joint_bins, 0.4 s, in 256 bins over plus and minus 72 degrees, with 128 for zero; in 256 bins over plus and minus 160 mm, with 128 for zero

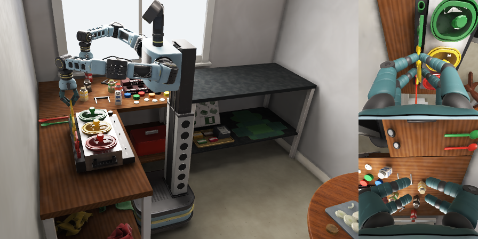R joints 112 69 -104 117 -80 93 -133, 418 -281 279, 0 0 -100, 100 0 0, 24, tips 19 -20 109, 19 20 109, -19 20 109, -19 -20 109. L joints 105 17 -106 70 -72 84 -126, 549 71 255, -1 0 -100, -100 -6 1, 0, tips 19 8 129, 19 -6 127, -19 -9 131, -19 11 131. Torso joints 753. Base. Camera 576 1622 1013, -34 -80 -49, -93 35 6

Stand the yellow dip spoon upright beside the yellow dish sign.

128 128 128 128 128 128 128 55 128 128 128 128 128 128 128 128 128 128 128 128 124 128 126 129 125 124 129 0 128 111 119 128 151 113 128 149 113 128 106 114 128 128 128 128
